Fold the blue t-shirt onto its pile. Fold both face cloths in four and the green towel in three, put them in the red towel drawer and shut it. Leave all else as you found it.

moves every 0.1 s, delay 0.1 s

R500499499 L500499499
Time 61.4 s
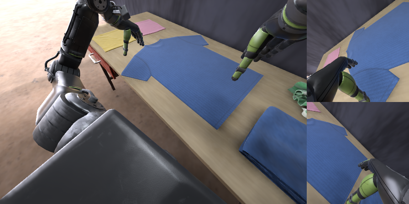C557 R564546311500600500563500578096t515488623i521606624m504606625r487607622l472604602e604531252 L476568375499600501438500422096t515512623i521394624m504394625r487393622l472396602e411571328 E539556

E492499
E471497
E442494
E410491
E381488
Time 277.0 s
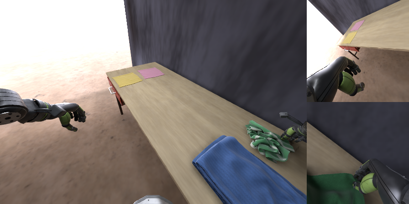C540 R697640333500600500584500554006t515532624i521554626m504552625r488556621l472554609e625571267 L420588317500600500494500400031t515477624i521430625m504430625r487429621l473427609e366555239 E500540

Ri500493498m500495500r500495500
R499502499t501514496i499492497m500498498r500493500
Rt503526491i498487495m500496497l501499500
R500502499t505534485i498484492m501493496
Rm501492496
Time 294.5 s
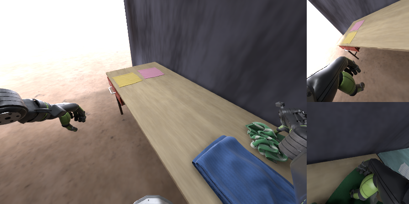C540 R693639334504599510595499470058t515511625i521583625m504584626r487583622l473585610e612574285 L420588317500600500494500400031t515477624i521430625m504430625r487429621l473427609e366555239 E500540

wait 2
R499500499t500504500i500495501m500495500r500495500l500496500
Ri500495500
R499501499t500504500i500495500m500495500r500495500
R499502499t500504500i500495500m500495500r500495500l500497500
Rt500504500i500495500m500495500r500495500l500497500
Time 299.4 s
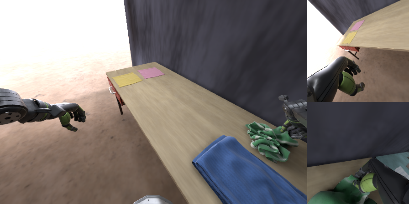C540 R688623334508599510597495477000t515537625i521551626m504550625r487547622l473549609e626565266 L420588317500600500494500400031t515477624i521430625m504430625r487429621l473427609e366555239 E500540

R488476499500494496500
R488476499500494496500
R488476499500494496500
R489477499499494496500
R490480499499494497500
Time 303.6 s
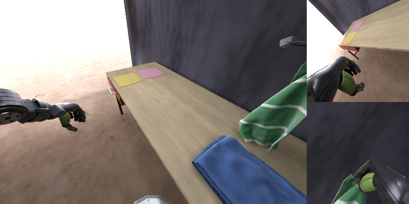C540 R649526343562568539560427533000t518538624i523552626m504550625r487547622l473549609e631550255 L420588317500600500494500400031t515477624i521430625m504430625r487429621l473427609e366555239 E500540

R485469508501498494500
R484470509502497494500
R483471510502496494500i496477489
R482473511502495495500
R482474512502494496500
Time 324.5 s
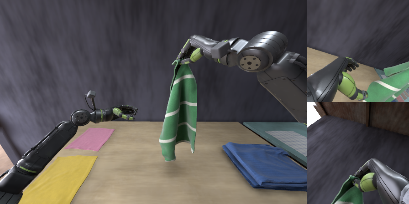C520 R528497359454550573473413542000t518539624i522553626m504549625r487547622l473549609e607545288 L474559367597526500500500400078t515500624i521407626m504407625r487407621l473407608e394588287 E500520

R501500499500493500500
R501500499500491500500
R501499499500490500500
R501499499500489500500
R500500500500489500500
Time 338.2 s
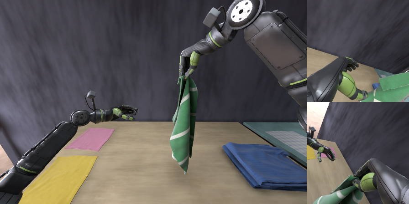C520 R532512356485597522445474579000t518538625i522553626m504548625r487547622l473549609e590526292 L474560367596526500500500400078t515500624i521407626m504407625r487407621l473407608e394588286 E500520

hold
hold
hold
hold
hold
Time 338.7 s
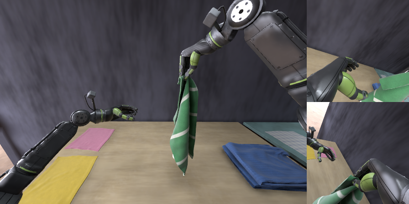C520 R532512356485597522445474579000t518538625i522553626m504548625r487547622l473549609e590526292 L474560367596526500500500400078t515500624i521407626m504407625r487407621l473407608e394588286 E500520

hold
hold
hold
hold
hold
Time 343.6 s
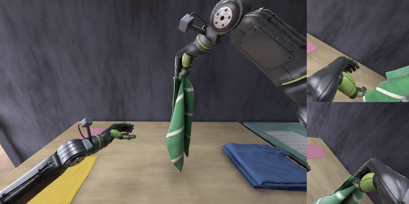C520 R527513360491596528469471590000t517538624i522553626m504548625r487547622l473549609e587523291 L474578349591525533534500406059t515489624i521414626m504415625r487414621l473412609e386601267 E500520

R494499503502511500500 L505522475500487500500m500499500
R494499503502511500500 L509521477500487500500e520533490
R494499502501511500500 L514520480500486500500t500501500l500498499e528535494
R493500502501510500500 L518519483500486500500e537537497
R493499503502510501500 L523517485500486500500e546538500
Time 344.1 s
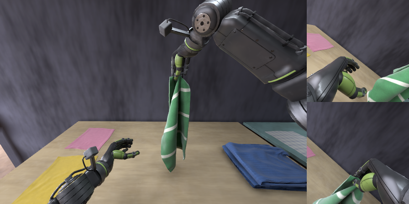C520 R523513362496595531488468594000t517538624i522553626m504548625r487547622l473549609e581519292 L479589338580523555556501417062t515492624i521414626m504414625r487414621l473414610e398620262 E500520

R493499503502510500500 L527517487500487500500e552536501
R493498502502509500500 L530516487500487500500e555532499
R493499502502509500500 L530515488500486500500e556526496
R492499502502510500500 L530514488501486500500e554521493
R492499502502510500500 L530514488501487500500e550516491
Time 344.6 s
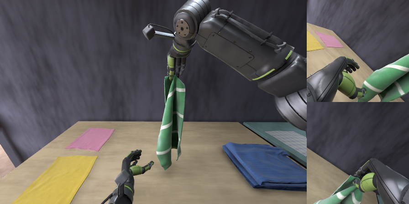C520 R519513365503594535507465593000t517538624i522552626m504549625r487547622l473549609e573516292 L494599332562522575577500436062t515492624i521414626m504414625r487414621l474415610e427636260 E500520

R492499502502510500500 L529514487500487500500e548512490
R492498502502510499500 L528513488500487500500e545508490
R492499501502508499500 L525512490501488500500e538504492
R493499501501507500500 L521510491501490499500e531502494
R495499501501505500500 L516507493500493499500e521500499
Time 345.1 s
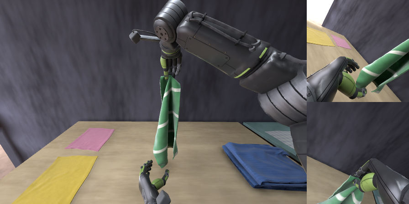C520 R515513367508593536521463591000t517538624i522552626m504549625r487547622l473549609e564514293 L506605328545521587589500454062t515492624i521414626m504414625r487414621l474415610e449640255 E500520

R496499500501504500500 L511504495500495500500e513498503
L505502497e506498503
hold
hold
hold
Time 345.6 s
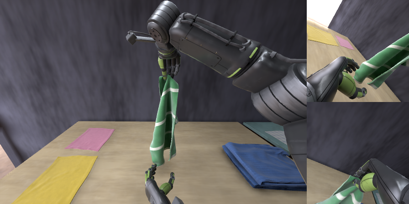C520 R515513367510593536524462589000t517538624i522552626m504549625r487547622l473549609e562514293 L509607326541521589591500458062t515492624i521414626m504414625r487414621l474415610e453639256 E500520

hold
hold
R499498499
R498498499 L499499499
hold
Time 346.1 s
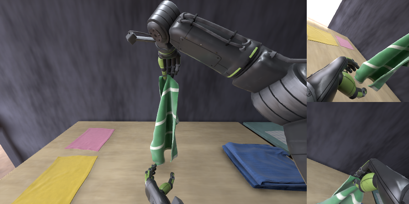C520 R514513367510593536524462590000t517538624i522552626m504549625r487547622l473549609e561513293 L509607327541521589591500458062t515492624i521414626m504414625r487414621l474415610e453639256 E500520

R499499498 L499499499
hold
hold
hold
hold
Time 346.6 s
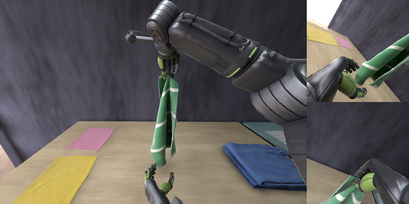C520 R514513367510593537524462589000t517538624i522552626m504549625r487547622l473549609e561513293 L509607327541521589591500458062t515492624i521414626m504414625r487414621l474415610e453639256 E500520

hold
hold
hold
hold
hold
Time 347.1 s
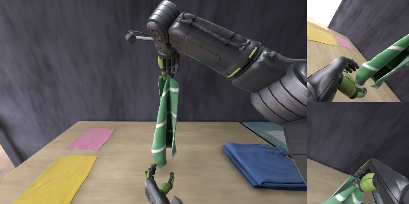C520 R514513367510593536524462589000t517538624i522552626m504549625r487547622l473549609e562514293 L509607327541521589591500458062t515492624i521414626m504414625r487414621l474415610e453639256 E500520

hold
hold
hold
hold
hold
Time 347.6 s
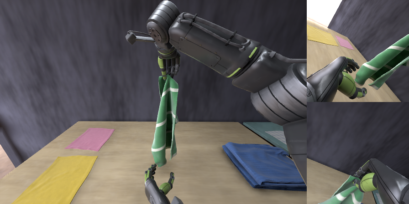C520 R514513367510593536524462589000t517538624i522552626m504549625r487547622l473549609e562513293 L509607327541521589591500458062t515492624i521414626m504414625r487414621l474415610e453639256 E500520

hold
hold
hold
hold
hold
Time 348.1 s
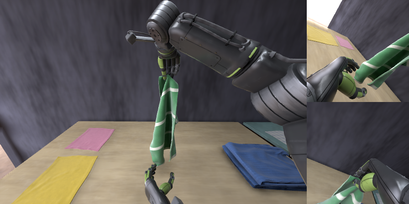C520 R514513367510593537524462589000t517538624i522552626m504549625r487547622l473549609e562513293 L509607327541521589591500458062t515492624i521414626m504414625r487414621l474415610e453639256 E500520

hold
hold
hold
hold
hold
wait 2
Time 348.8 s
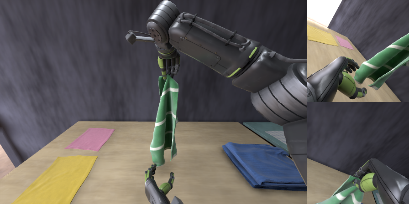C520 R514513367510593537524462589000t517538624i522552626m504549625r487547622l473549609e562513293 L509607327541521589591500458062t515492624i521414626m504414625r487414621l474415610e453639256 E500520

hold
hold
hold
hold
hold
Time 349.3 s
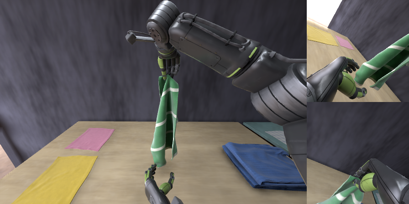C520 R514513367510593536524462589000t517538624i522552626m504549625r487547622l473549609e562513293 L509607327541521589591500458062t515492624i521414626m504414625r487414621l474415610e453639256 E500520

hold
hold
hold
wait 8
L501499502501501500500t500495500i500504500m500505500r500505500l499500499
L503499505501503500500l499505499
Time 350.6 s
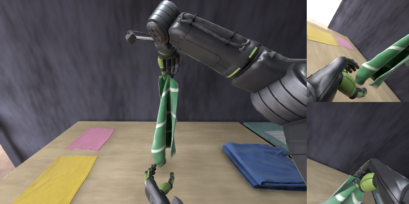C520 R514513367510593536524462589000t517538624i522552626m504549625r487547622l473549609e562513293 L509607327542521589590500457062t515492624i521415626m504414625r487414621l474415610e452639256 E500520

L506498508501504499500t500495500i500504500m500505500r500505500
L508497510501506499500t500496500i500505500m500504500r500504500
L510497513501507499500t500493500m500502500
L511497515501508499500t500498500m500502500
L510498514501508499500t500492499i500505499m500504499
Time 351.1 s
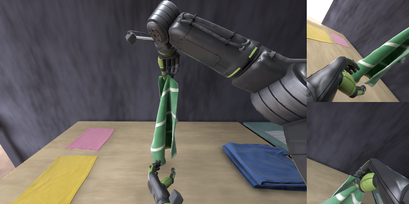C520 R514513367510593537524462589000t517538624i522552626m504549625r487547622l473549609e562513293 L514606333551519584586500448046t515483624i521422626m504421625r488421621l473420609e451638260 E500520

L508498511501507500500t500501500i500501500m500501500
L506498508501505500500i500499500e496496510
L505498505500503499500
L503498502500502500500t500502500
hold
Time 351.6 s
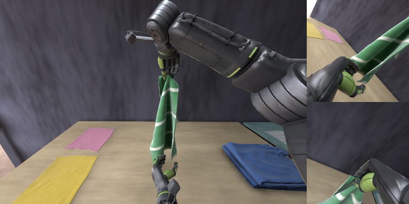C520 R514513367510593536524462589000t517538624i522552626m504549625r487547622l473549609e562513292 L518605338559517579580500440045t515483624i521423625m504422625r488421621l473420609e450636264 E500520

L499499499
hold
hold
hold
hold
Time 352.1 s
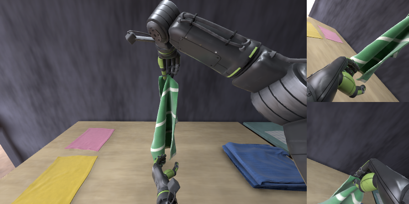C520 R514513367510593537524462589000t517538624i522552626m504549625r487547622l473549609e562513292 L518605338559517579580500440046t515484624i521422625m504422625r488421621l473420609e449636264 E500520

hold
hold
hold
hold
hold
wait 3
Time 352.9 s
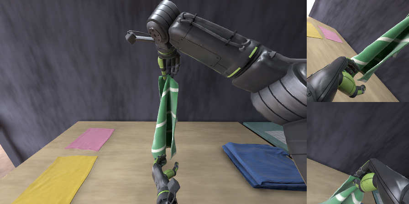C520 R514513367510593536524462589000t517538624i522552626m504549625r487547622l473549609e562513292 L518605338559517579580500440046t515484624i521422625m504422625r488421621l473420609e449636264 E500520

hold
hold
hold
hold
hold
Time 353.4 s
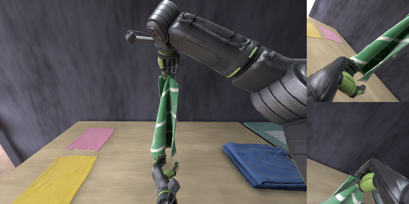C520 R514513367510593536524462589000t517538624i522552626m504549625r487547622l473549609e561513292 L518605338559517579580500440046t515484624i521422625m504422625r488421621l473420609e449636264 E500520

hold
hold
hold
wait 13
L501499501
L503500504
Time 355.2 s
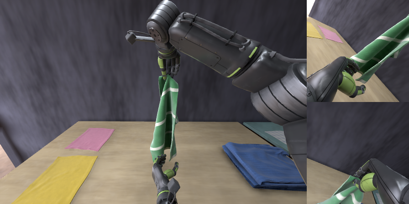C520 R514513367510593536524462589000t517538624i522552626m504549625r487547622l473549609e562513292 L518605338559517579580500440046t515484624i521422625m504422625r488421621l473420609e450636264 E500520

L505501506
L507501508
L509502510e503493513
L510503512e500489521
L510502513e500487523
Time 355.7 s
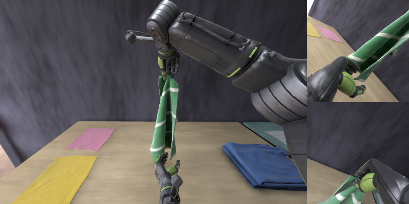C520 R514513367510593537524462589000t517538624i522552626m504549625r487547622l473549609e561513293 L522607343559517579580500440046t515484624i521422625m504422625r488421621l473420609e451633270 E500520

L510502513e501487521
L510502511500501499500e502489517
L508501508e502491513
L506500505e502493510
L503500504e501493509
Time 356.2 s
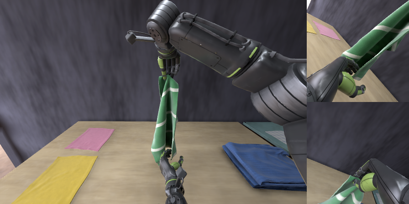C520 R514513367510593537524462589000t517538624i522552626m504549625r487547622l473549609e561513292 L527608350560517579580500440046t515484624i521422625m504422625r488421621l473420609e452628278 E500520

L501500502
hold
hold
hold
hold
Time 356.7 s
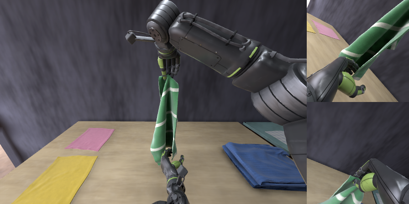C520 R514513367510593537524462589000t517538624i522552626m504549625r487547622l473549609e562513292 L528609351560517579580500440046t515484624i521422625m504422625r488421621l473420609e452627279 E500520

Lt500495500i500505500m500505500r500505500l500505500
hold
Lt500495500i500505500m500505500r500505500l500505500
Lt500496500i500505500m500505500r500505500l500505500
Lt500496500i500505500m500505500r500505500l500505500
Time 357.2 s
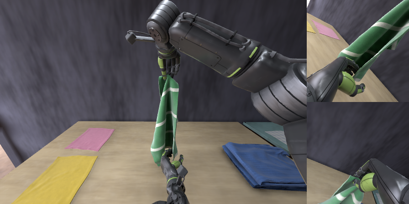C520 R514513367510593536524462589000t517538624i522552626m504549625r487547622l473549609e562513292 L528609351560517578580500440036t515479624i521428625m504428625r488427621l472425609e452627279 E500520

Lt500496500i500505500m500505500r500505500l500505500
Lt500496500i500505500m500505500r500505500l500505500
Lt500496500i500505500m500505500r500505500l500505500
Lt500496500i500505500m500505500r500505500l500505500
Lt500496500i500505500m500505500r500505500l500505500
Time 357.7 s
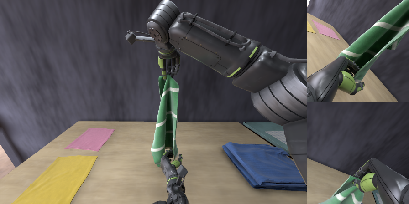C520 R514513367510593536524462589000t517538624i522552626m504549625r487547622l473549609e562513292 L528609351560517578580500440021t515473624i521437625m504437625r488436621l472434609e452627279 E500520

Lt500496500i500505500m500505500r500505500l500505500
Lt500496500i500505500m500505500r500505500l500505500
Lt500495500i500506500m500505500r500505500l500505500
Lt499495500i500506500m500506500r500505500l500506500
Lt499495500i500506500m500506500r500505500l500506500
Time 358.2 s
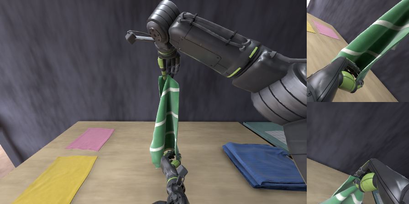C520 R514513367510593537524462589000t517538624i522552626m504549625r487547622l473549609e562513292 L528609351560517578580500440008t516467624i521444626m504444626r488443622l472442609e452627279 E500520

Lt500495500i500506500m500506500r500505500l501506500
Lt500495500i500506499m500506500r500505500l501506500
Lt500494499i500506498m500505499r500505500
Lt500494499r500505500
Lt501487496i499508497m500504498
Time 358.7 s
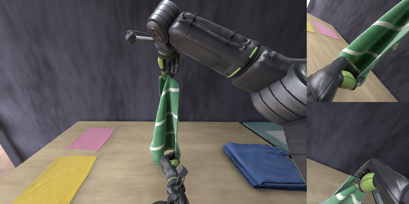C520 R514513367510593537524462589000t517538624i522552626m504549625r487547622l473549609e562513292 L528609351560517578580500440000t515464625i522449626m504451626r487451622l473450609e452627279 E500520

Lt503475490i498514494m501507496
Lt504464482i497521490m501511493
hold
hold
hold
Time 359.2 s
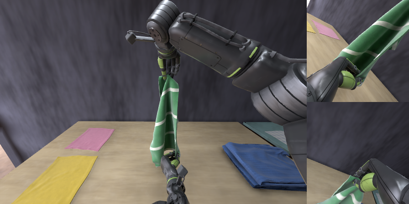C520 R514513367510593537524462589000t517538624i522552626m504549625r487547622l473549609e562513292 L528609351560517578580500440000t515461625i521450626m505451626r487453622l473451609e452627279 E500520

hold
hold
hold
hold
hold
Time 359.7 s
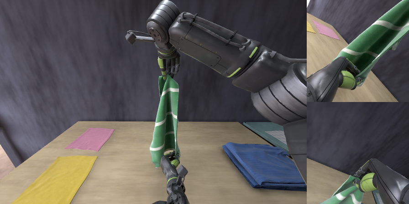C520 R514513367510593537524462589000t517538624i522552626m504549625r487547622l473549609e562513292 L528609351560517578580500440000t515461625i521450626m505451626r487453622l473451609e452627279 E500520

hold
hold
hold
hold
hold
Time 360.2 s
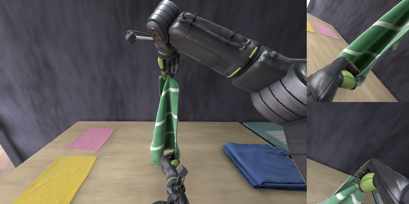C520 R514513367510593537524462589000t517538624i522552626m504549625r487547622l473549609e562513292 L528609351560517578580500440000t515461625i521450626m505451626r487453622l473451609e452627279 E500520

hold
hold
R502500501500502500500 L497497498499501501500
R505501504500503500500 L494494497498502503500
R508504507500505500500 L490491496496504504500
R512505509500507500500 L486490495494506505500
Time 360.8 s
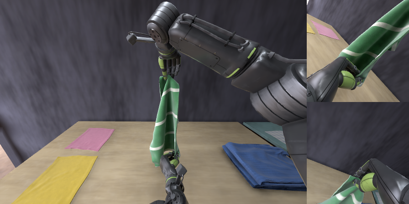C520 R516514368511593536527462589000t517538624i522552626m504549625r487547622l473549609e561514293 L526607350561521577578500438000t515461625i521450626m505451626r487453622l473451609e449626280 E500520

R515506511500509500500 L483488494493507506500
R517508512500510500500e497502502 L482486494493508507500e479491510
R517509512500510500500 L480484496493509508500e477488513
R516508510500509500500 L479483498493509508500e478487512
R514510507500509500500 L479483499493509508500e478486512
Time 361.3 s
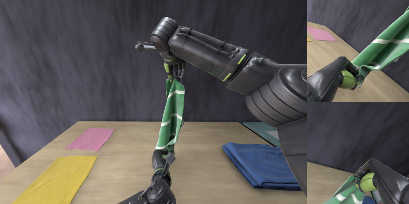C520 R525518375516593533542463583000t517538624i522552626m504549625r487547622l473549609e560516294 L517601347567538563568501427000t515461624i521450626m505451626r487453622l473451609e438622285 E500520

R514510505500508500500 L479483501494510508500e476483513
R513510503499507500500 L478483504495510509500
R513510502499507500500 L477482505496510509500
R512511501500507500500 L477482506495510508500
R512511500500507500500 L478482506495510508500
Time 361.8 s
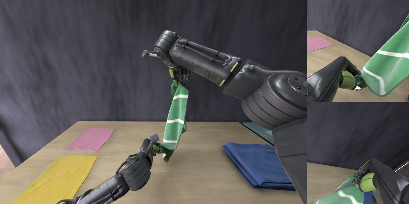C520 R533525378521593529553464577000t517538624i522552626m504549625r487547622l473549609e562519296 L505593348569556546554503416000t515461624i521450626m505451626r487453622l473451609e425612291 E500520

R512511500499507501500 L478482506495510509500
R513511501499507501500 L478481506495510509500e477473509
R512511501499507500500 L478481506495510508500
R511511499499508500500 L478481507495510508500
R511512498499508501500 L478481508496510510500
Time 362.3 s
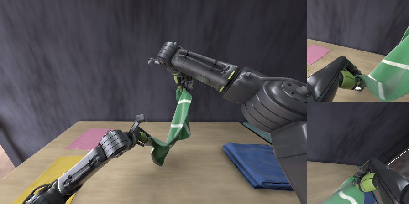C520 R539532379524594525563465569000t516538624i522552626m504549625r487547622l473549609e563522298 L493584351566570527537501407000t515461624i521450626m505451626r487453622l473451609e414598295 E500520

R510513497499507502500 L478480509497509511500
R509514495498507502500 L478479510498508511500
R509514494498507503500 L479479510498507511500
R508514493498507503500 L478478511499507512500
R508514493498506503500 L478478512499507512500
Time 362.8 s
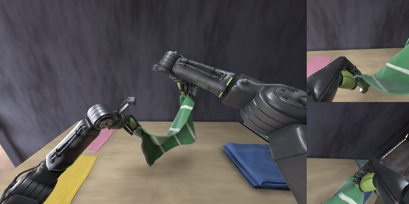C520 R544540377523595519573470561000t516538624i522552626m504549625r487547622l473549609e566525300 L480574356553584513522502402000t515460624i521450626m505451626r487453622l473451609e410584299 E500520

R508514493498506503500e505504501 L479478512498507512500
R508515493498507502500e503501500 L479479511498507512500
R508514493498507502500e502499499 L479479511499507512500
R508514493498507503500e503499499 L479479511499507512500t504467483
R507512494498506503500e502500499 L482481510499506511500
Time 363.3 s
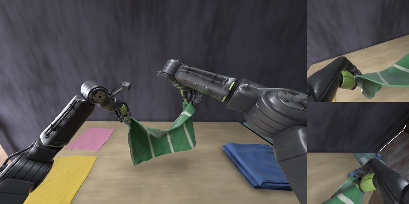C520 R548549373520597513582476552000t516538624i522552626m504549625r487547622l473549609e569526299 L467563363534594504508502400000t515460624i521450626m505451626r487453622l473451609e410569301 E500520

R506510495499505502500e501500500 L485484508499505509500
R505507495499504501500 L489488506499504507500
R504505496499503501500e499499500 L492491503500502505500
L496495501
hold
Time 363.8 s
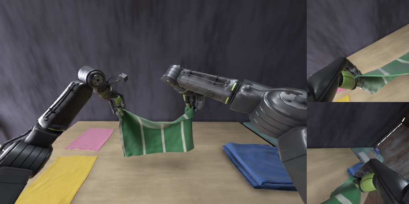C520 R551554372518598510586479546000t516538624i522552626m504549625r487547622l473549609e570525298 L459557367521598500500500400000t515460624i521450626m505451626r487453622l473451609e411562302 E500520

hold
L500499499500501500500
hold
hold
hold
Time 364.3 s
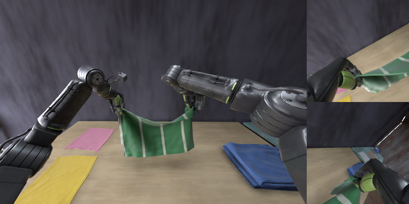C520 R550554372518598510586479546000t516538624i522552626m504549625r487547622l473549609e570525299 L459557367521598500500500400000t515460624i521450626m505451626r487453622l473451609e411562302 E500520

hold
L502498498
R502499498
hold
hold
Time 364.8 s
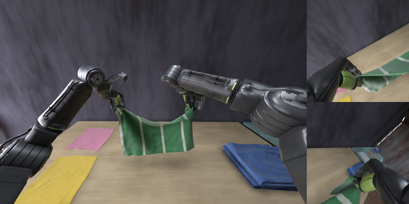C520 R551554371518598509586479546000t516538624i522552626m504549625r487547622l473549609e570525298 L459556367521598500500500400000t515460624i521450626m505451626r487453622l473451609e411562302 E500520

R500499499
hold
hold
hold
hold
